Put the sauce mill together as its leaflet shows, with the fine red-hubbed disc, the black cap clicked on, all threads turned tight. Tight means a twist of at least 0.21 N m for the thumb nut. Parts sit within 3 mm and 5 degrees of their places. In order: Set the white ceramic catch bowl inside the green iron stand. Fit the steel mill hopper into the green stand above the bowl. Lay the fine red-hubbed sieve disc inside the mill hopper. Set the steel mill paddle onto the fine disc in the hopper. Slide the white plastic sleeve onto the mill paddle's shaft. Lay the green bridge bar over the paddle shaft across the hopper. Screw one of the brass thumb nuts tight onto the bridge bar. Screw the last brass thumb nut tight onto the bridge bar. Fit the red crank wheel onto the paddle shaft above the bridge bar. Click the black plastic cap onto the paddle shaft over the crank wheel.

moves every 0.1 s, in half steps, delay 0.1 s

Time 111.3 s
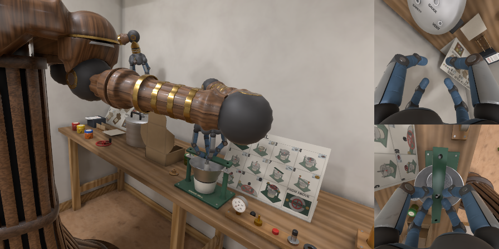C514 R531583462507599508401508486031t500475676i526507676m505526676r477495675e532518353 L417517640513594531437532429070t500545679i545500679m500456679r456500678e311485598

R501510497
R501510497
R501514497
R501496497
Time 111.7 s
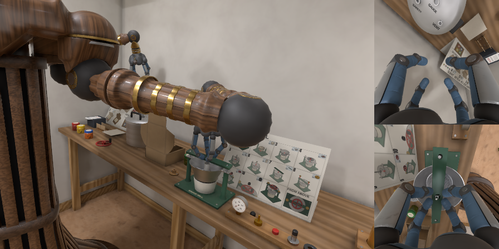C514 R531585462507599508401508486031t500475676i526507676m505526676r477495675e532520353 L417517640513594531437532429070t500545679i545500679m500456679r456500678e312485598

R501496497
hold
hold
hold
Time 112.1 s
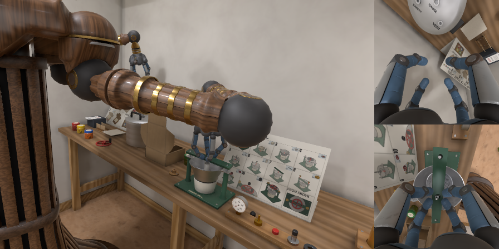C514 R531585463506599508401507486031t500475676i526508676m505526676r477495675e532520353 L417517640513594531437532429070t500545679i545500679m500456679r456500678e312485598

hold
R501494497
R501492497
hold
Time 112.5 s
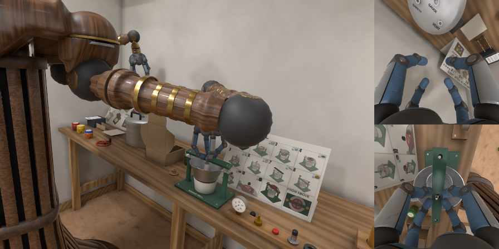C514 R531585462506599508401507486031t500475676i526508676m505526676r477495675e532520353 L417517640513594531437532429070t500545679i545500679m500456679r456500678e311485598

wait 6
R500496500
R500498500
R500504500
R500508500
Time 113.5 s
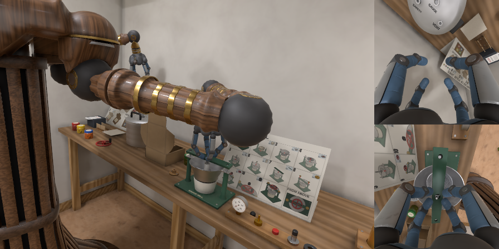C514 R531584463506599508401508486031t500475676i526508676m506526676r477495675e532519353 L417517640513594531437532429070t500545679i545500679m500456679r456500678e312485598

R500510500
R499498498
hold
R500498500
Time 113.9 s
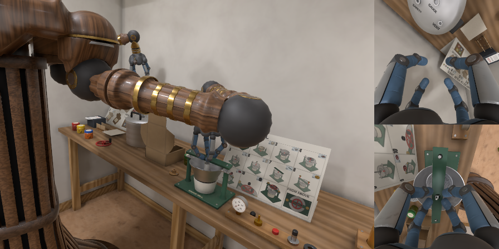C514 R531585463507599508401508486031t500475676i525508676m506526676r477495675e532520353 L417517640513594531437532429070t500545679i545500679m500456679r456500678e312485598

hold
hold
hold
hold
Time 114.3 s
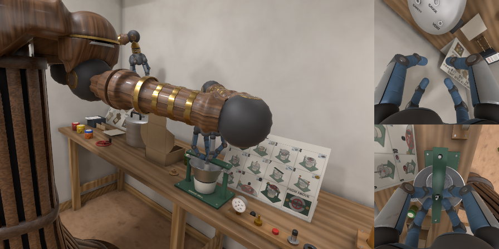C514 R531585463507599508401508486031t500475676i526508676m506526676r478495674e532520353 L417517640513594531437532429070t500545679i545500679m500456679r456500678e312485598

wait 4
R503498501496500502500
R503498501492500506500
R503498503491500509500
R503498503489500509500
R503498503487500510500
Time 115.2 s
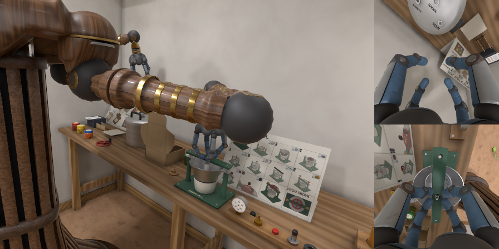C514 R531585463502600503401503486031t500475676i526508676m506526676r478495674e534519357 L417517640513594531437532429070t500545679i545500679m500456679r456500678e312485598

R503498503487500510500t500506497
R501496502489500509500
R501496502492500506500
R500496500495500504500
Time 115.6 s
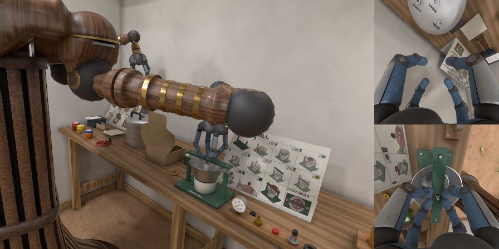C514 R532585463494600493401493486031t500475676i525508676m506526676r477495675e537517364 L417517640513594531437532429070t500545679i545500679m500456679r456500678e311485598

hold
hold
hold
R499500498
R499502498
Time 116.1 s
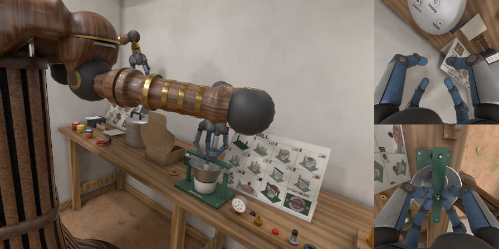C514 R532585464492599491401491487031t500475676i525508676m506526676r477495675e538517365 L417517640513594531437532429070t500545679i545500679m500456679r456500678e311485598

R499504498
R499508498
R499510498
R499508498
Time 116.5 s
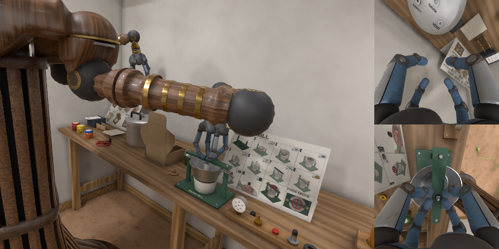C514 R532587464492599491401491487031t500475676i525508676m506526676r477495675e538518365 L417517640513594531437532429070t500545679i545500679m500456679r456500678e311485598

R499508498
R499510498
R499510498
R499506498
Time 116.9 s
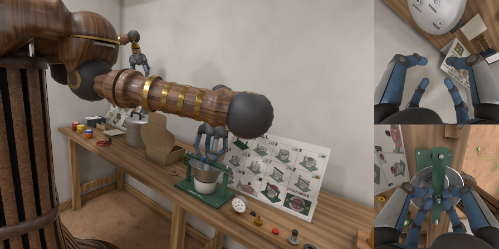C514 R532589464492599491401491487031t500475676i525508676m506526676r477495675e538519365 L417517640513594531437532429070t500545679i545500679m500456679r456500678e311485598

R499498498
hold
hold
hold
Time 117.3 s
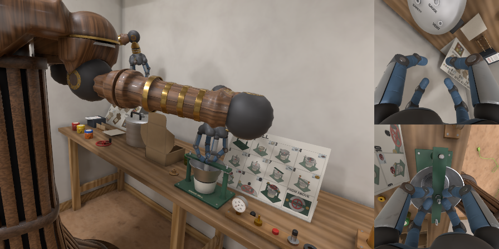C514 R532589464492599491401491487031t500475676i525508676m506526676r477495675e538519366 L417517640513594531437532429070t500545679i545500679m500456679r456500678e311485598

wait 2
R498500496t500505497i489493495m496490495r508504496
Rt500499499i496493498m496497498r500504499
Rt500490502i508493502m496509502r489504503
Rt500485503i515493503m496515503r482504504
Rt500485503i517496503m496516503r482504504
Rt500492502i514496503m498510502r487503503
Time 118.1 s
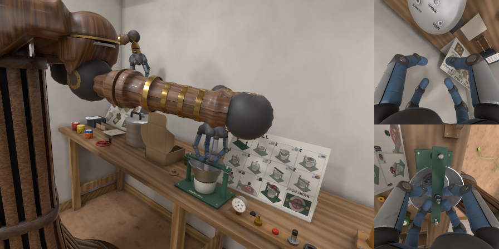C514 R531589463492599491401491487045t500467677i531503677m502532677r469498677e537519365 L417517640513594531437532429070t500545679i545500679m500456679r456500678e311485598

Ri505498501m498504501r496502501
R499498498i500499500
Rt500501500r501500500
hold
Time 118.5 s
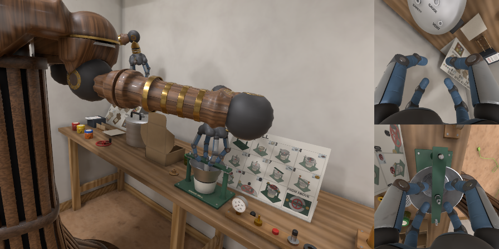C514 R532589463492599491401491487063t500459679i542500679m500541679r459500679e537520365 L417517640513594531437532429070t500545679i545500679m500456679r456500678e311485598

Ri499500500
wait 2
R499492498
R499480498
R499468498
R499460498
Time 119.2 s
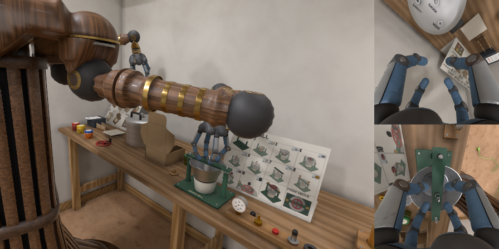C514 R532586463492599491401491487063t500459679i541500679m500541679r459500679e538519365 L417517640513594531437532429070t500545679i545500679m500456679r456500678e311485598

R498464496
R498476496
R499488498
hold
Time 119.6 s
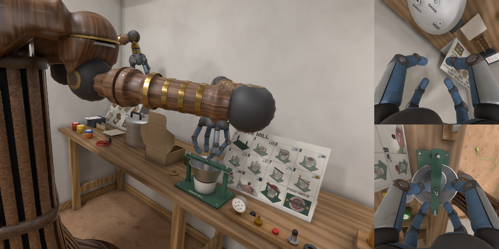C514 R531580463492599491401491487062t500459679i541500679m500541679r459500679e538515365 L417517640513594531437532429070t500545679i545500679m500456679r456500678e311485598

hold
hold
R501488497t500506500i495500500m500495500r505500500
R501474502
R501452506502506495500t500506500i495500500m500494500r505500500e504468509
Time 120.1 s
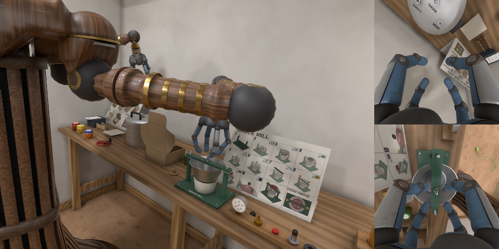C514 R532579463492599491401491487061t500460679i540500679m500541679r460500679e538515365 L417517640513594531437532429070t500545679i545500679m500456679r456500678e311485598

R501434513505514491500t500504500i495500500m500494500r505500500e505456511
R499426527509526487500t500505498i494500498m500494498r506500498e505452515 Le505500502
R495430542511536482500t500501500i498500500m500498500r502500500
R489452558516542482500i499500500m500499500r501500500
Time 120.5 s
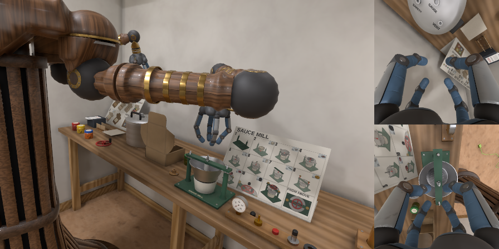C514 R532566467498600495400498498046t500468679i534500679m500533679r466500679e539506367 L417517640513594531437532429070t500545679i545500679m500456679r456500678e311485598

R484478571519544485500
R482504576522544486500
R481524579526546486500e512516551
R486536579527548492500e513530547
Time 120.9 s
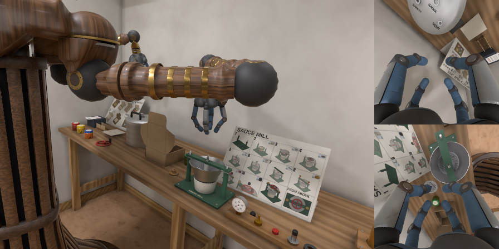C514 R530560483511599507405509531046t500467679i533500679m500533679r467500679e541502376 L417517640513594531437532429070t500545679i545500679m500456679r456500678e311485598

R492542578527548496500e512544554
R508548580523550503500e510552559 Le505498502
R524552581519552507500e508554565
R542550578514552511500e504548566
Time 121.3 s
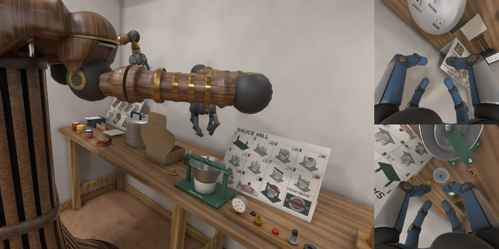C514 R529569502520596519424503565046t500467679i533500679m500533679r467500679e544510389 L417517640513594531437532429070t500545679i545500679m500456679r456500678e311485598

R552550571508552514500
R556554560503552516500
R553562553498550519500
R548570546494550520500
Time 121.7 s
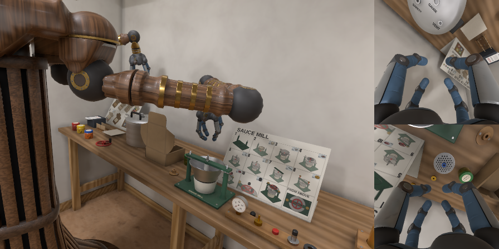C514 R540580519517597517457492590046t500467679i533500679m500533679r467500679e544519404 L417517640513594531437532429070t500545679i545500679m500456679r456500678e311485598

R540578539491550519500e488542569
R531586530490548516500e485540568
R523590520489544514500e482546561
R516588510492534510500e482546543
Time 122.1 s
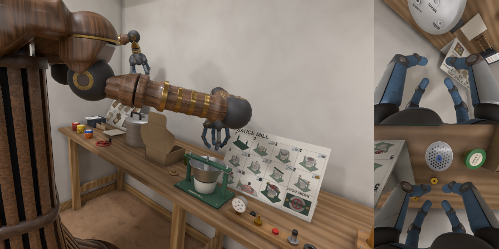C514 R548597528506600505494495600046t500467679i533500679m500533679r467500679e542528419 L417517640513594531437532429070t500545679i545500679m500456679r456500678e311484597

R510578502495522504500e485540531
R504554498498510501500e490528516
R501528497
R498514496500500500500
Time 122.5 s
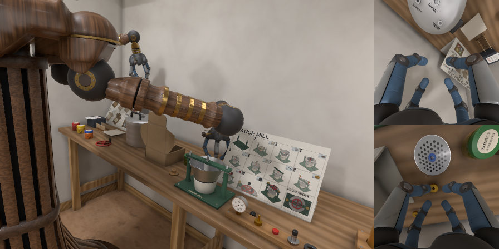C514 R550614530500600500513500599046t500467679i533500679m500533679r467500679e539537426 L417517640513594531437532429070t500545679i545500679m500456679r456500678e311485597

hold
R501502497
hold
hold
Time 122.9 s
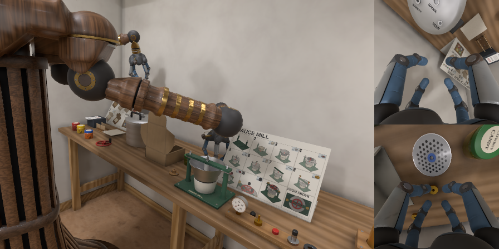C514 R550616530500600500513500599046t500467679i533500679m500533679r467500679e538538426 L417517640513594531437532429070t500545679i545500679m500456679r456500678e311485597

hold
R503502492
R505508487
R505516487
R504522489
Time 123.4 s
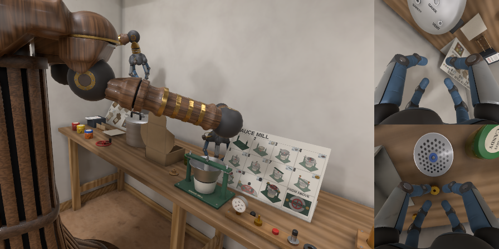C514 R551617529500600500513500599046t500467679i533500679m500533679r467500679e539538425 L417517640513594531437532429070t500545679i545500679m500456679r456500678e311485597

R502526495
R501526497
R499520498
R498512496
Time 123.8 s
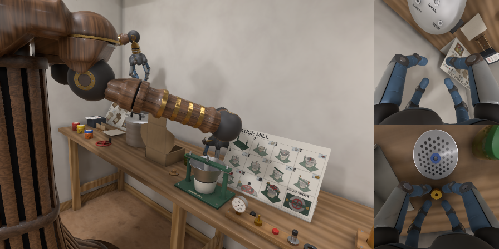C514 R552623528500600500513500599046t500467679i533500679m500533679r467500679e538542425 L417517640513594531437532429070t500545679i545500679m500456679r456500678e311485597

hold
hold
hold
Rt500503500i497500500m500497500r503500500
Rt500505500i495500500m500495500r505500500
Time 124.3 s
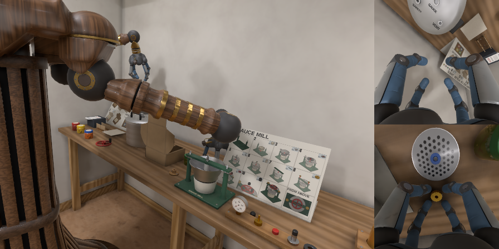C514 R552624528500600500513500599045t500468679i533500679m500533679r467500679e537542425 L417517640513594531437532429070t500545679i545500679m500456679r456500678e311485597

Rt500506500
Rt500506500i495500500m500495500r505500500
Rt500506500i495500500m500495500r505500500
Rt500506500i495500500m500495500r505500500
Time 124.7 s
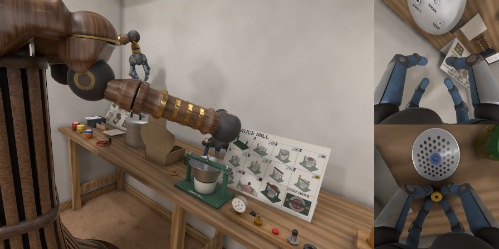C514 R552624528500600500513500599034t500474679i528500679m500527679r472500679e537542425 L417517640513594531437532429070t500545679i545500679m500456679r456500678e311485598

Rt500506500i495500500m500495500r505500500
Rt500506500i495500500m500495500r505500500
Rt500501499i495500500m500497500r505500500
Ri499500500m500499500r506500500
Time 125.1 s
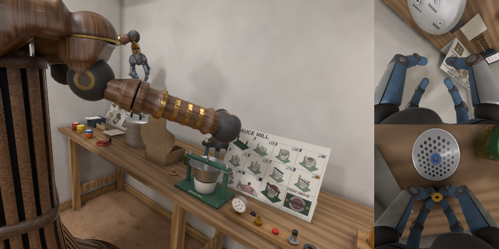C514 R552624528500600499513501599025t500479680i523500680m500523680r478500679e537542425 L417517640513594531437532429070t500545679i545500679m500456679r456500678e311485598

Rt500506497i495500497m500494497r505500497
Rt500511496i489500494m501488494r511500494
Rt500515493i481500490m500482490r516500490
Rt500515493i481500490m500481490r517500490
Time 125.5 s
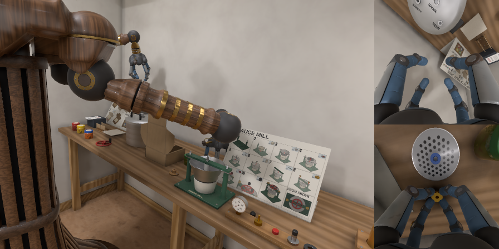C514 R552624528500600500513500599023t500480679i522500679m500522679r479500679e537542425 L417517640513594531437532429070t500545679i545500679m500456679r456500678e311485598

Rt500514493
hold
hold
R499490498
R496476495502498499500e505486502
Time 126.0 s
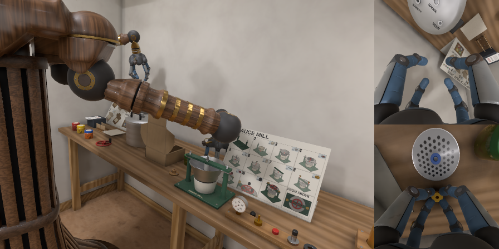C514 R552624528500600500513500599022t500481679i522500679m500522679r480501678e537542425 L417517640513594531437532429070t500545679i545500679m500456679r456500678e311485597

R482460490502488499500e509478491
R471450485501478502500e509476487
R461450483501462502500
R460456481500450500500
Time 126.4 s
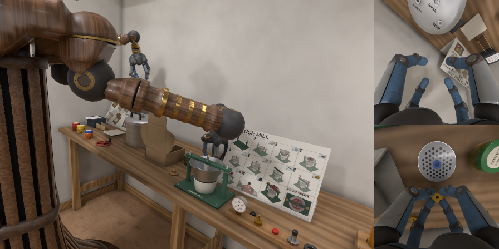C514 R547615526500600501500499600022t500481679i522500679m500522679r480501678e539538422 L417517640513594531437532429070t500545679i545500679m500456679r456500678e311485597

R460462481498446501500
R459464482498444501500e507474492
R459466482500442500500e507472492
R460468481499444503500e506476493
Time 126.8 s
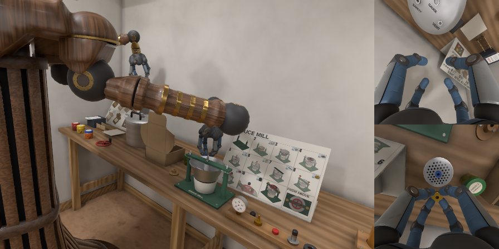C514 R538607522501600500459500591022t500481679i522500679m500522679r480501678e541533418 L417517640513594531437532429070t500545679i545500679m500456679r456500678e311485597

R460470481499444503500
R460470479500444500500
R461468476500444500500
R462468475498444501500
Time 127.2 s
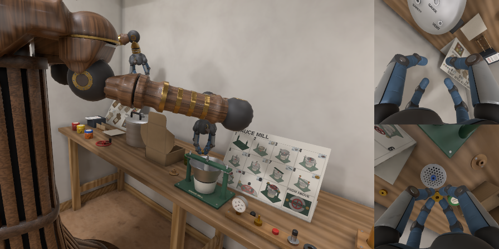C514 R529600518501600501424500565022t500481679i522500679m500522679r480501678e542528414 L417517640513594531437532429070t500545679i545500679m500456679r456500678e311485597

R465468472498444501500e505474491
R469468470500444500500e505472487
R472466467501444502500e503478483
R474466463499444503500e503478479
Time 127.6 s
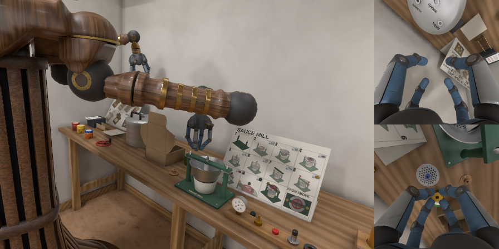C514 R522594512501600501403501526022t500481679i522500679m500522679r480501678e544523411 L417517640513594531437532429070t500545679i545500679m500456679r456500678e311485598

R477468460498444501500
R481468458500444500500
R485468456501444502500
R488468455498444501500
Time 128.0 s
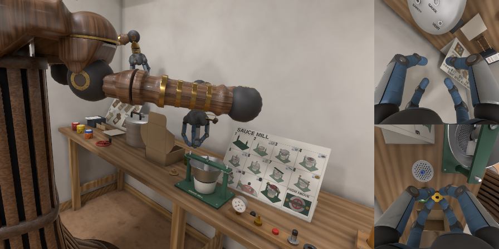C514 R516586503500600501403501477022t500481679i522500679m500522679r480501678e544517401 L417517640513594531437532429070t500545679i545500679m500456679r456500678e311485598

R490470454498444501500e501476464
R492472453500444500500
R492472453500442500500
R491474451498442501500
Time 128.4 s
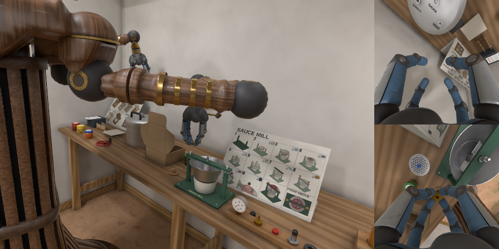C514 R515580494501600501418501442022t500481679i522500679m500522679r480501678e544513395 L417517640513594531437532429070t500545679i545500679m500456679r456500678e311485598

R491480447498444501500e496488453
R492484444500448500500e493490451
R491500447500458500500e492504453
R493518455498470501500e493516461
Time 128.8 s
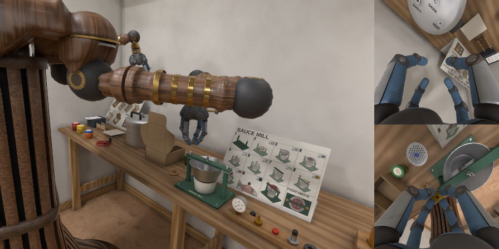C514 R513576483501600501449501414022t500481679i522500679m500522679r480501678e543511384 L417516640513594531437532429070t500545679i545500679m500456679r456500678e311485598

R494526472498484501500e496516477
R499522487500494500500
R498514496
hold
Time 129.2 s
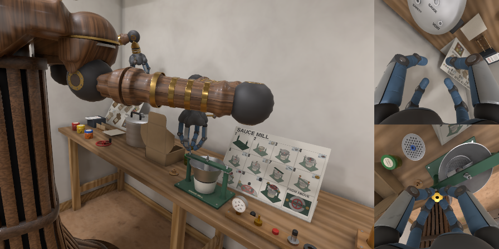C514 R512581478500600501459501409022t500481679i522500679m500522679r480501678e542514378 L417517640513594531437532429070t500545679i545500679m500456679r456500678e311485598

R499498498
hold
Rm501481490r516498491
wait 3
R499500498
R503502501
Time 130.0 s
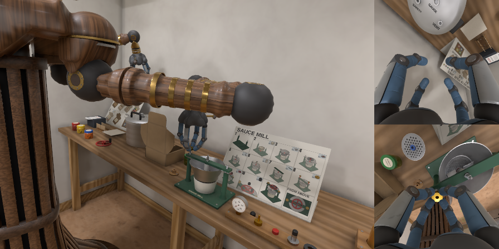C514 R512582478500600500459501409022t500481679i522500679m500522679r480500678e542514378 L417517640513594531437532429070t500545679i545500679m500456679r456500678e311485598

R503504503
R502506499
R499510498
R498510496
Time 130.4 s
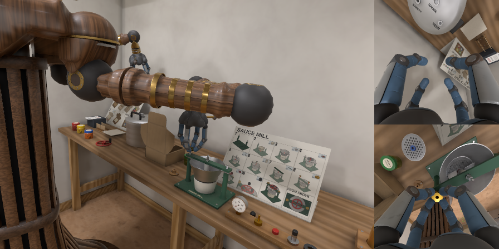C514 R512583479500600500459501409022t500481679i522500679m500522679r480500678e542515378 L417517640513594531437532429070t500545679i545500679m500456679r456500678e311485598

R499498498
R499498498
hold
hold
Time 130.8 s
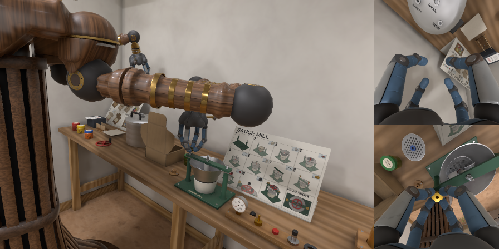C514 R512583479500600500459501409022t500481679i522500679m500522679r480500678e542515379 L417517640513594531437532429070t500545679i545500679m500456679r456500678e311485598

hold
hold
R500494496
R500488496
hold
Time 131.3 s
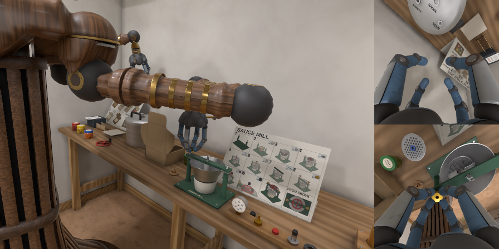C514 R512583479500600500459501409022t500481679i522500679m500522679r480500678e542515378 L417517640513594531437532429070t500545679i545500679m500456679r456500678e311485598

R499496498
hold
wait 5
R499500498
R499504498
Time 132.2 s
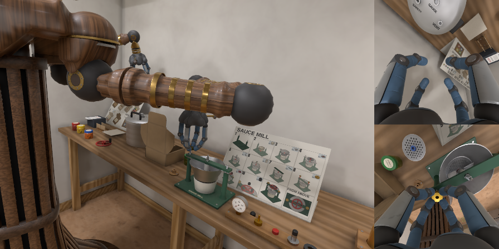C514 R512582479500600500459501409022t500481679i522500679m500522679r480500678e542514378 L417517640513594531437532429070t500545679i545500679m500456679r456500678e311485598

R499508498
R498510496
R498510496
R499510498
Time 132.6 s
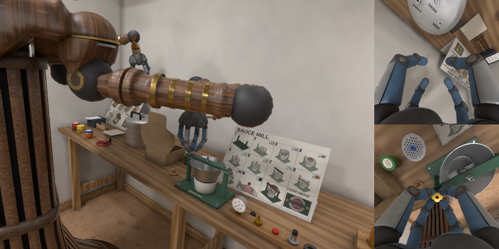C514 R512583479500600501459501409022t500481679i522500679m500522679r480500678e542515378 L417517640513594531437532429070t500545679i545500679m500456679r456500678e311485598

R499510498
R500510496
R500508496
R501504497500500500500
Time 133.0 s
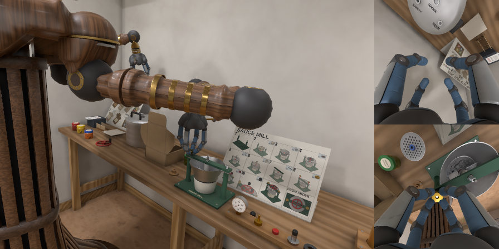C514 R512586479500600500459501409022t500481679i521500679m500522679r480500678e542517378 L417517640513594531437532429070t500545679i545500679m500456679r456500678e311485598

hold
hold
R501500497
Rt501513493r516500491
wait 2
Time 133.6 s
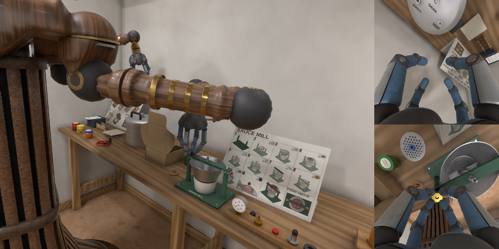C514 R512586479500600500459500409022t500481679i521500679m500522679r480500678e542517378 L417517640513594531437532429070t500545679i545500679m500456679r456500678e311485598

R499498498
hold
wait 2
R501500497500504500500t501512494i482500490r515499492
R501502497500522500500t501506497i491500495m500491495r507500496
